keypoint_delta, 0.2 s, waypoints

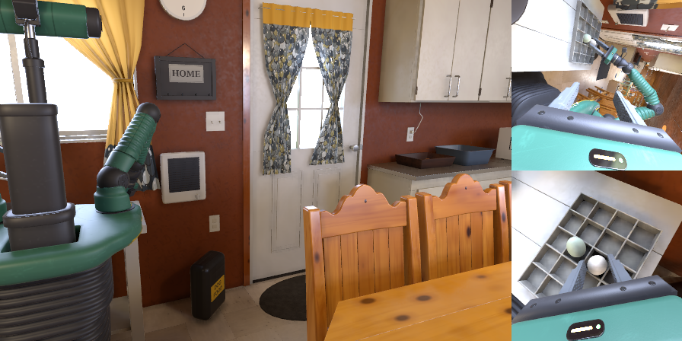R -673 524 1607, -46 87 19, 39 0 92, 48. L -945 275 1339, 81 47 35, 43 -88 20, 74. Base. Camera 1307, 0 20 98, 100 0 0

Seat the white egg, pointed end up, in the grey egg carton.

R500500500497500494503500506 L500500500 B500500500
